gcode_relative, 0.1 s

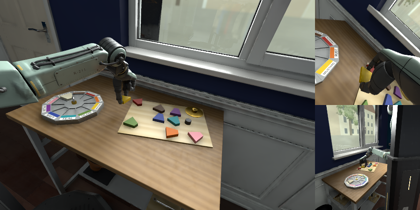R 396 264 92, 0 -1 -100, 54 84 -1, 30, tips 19 22 148, 19 88 150, 8 54 76, -14 51 68. Camera 295 -327 440, 37 76 -54, 92 -37 10

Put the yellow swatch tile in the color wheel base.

G91 G1 X-7.7 Y3.6 Z0.2 A0.1 B-0.2 C-4.1 S14.9
